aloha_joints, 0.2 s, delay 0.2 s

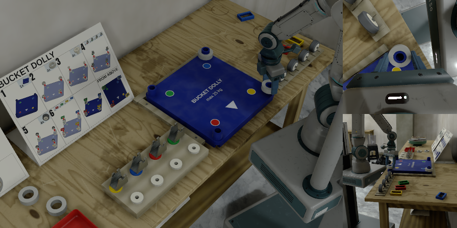R joints -54 -2 -40 145 -12 42 127, 310 35 66, -4 -13 -99, -97 23 1, 56. Torso joints 452. Base. Camera -567 976 1200, 59 -36 -72, -51 -86 1
[-0.950, -0.041, -0.697, 2.527, -0.217, 0.729, 2.222, 0.51, 0.452, 0.000, 0.000, 0.000]

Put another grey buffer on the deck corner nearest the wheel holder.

[-0.943, 0.000, -0.702, 2.538, -0.188, 0.681, 2.191, 0.39, 0.452, 0.000, 0.000, 0.000]
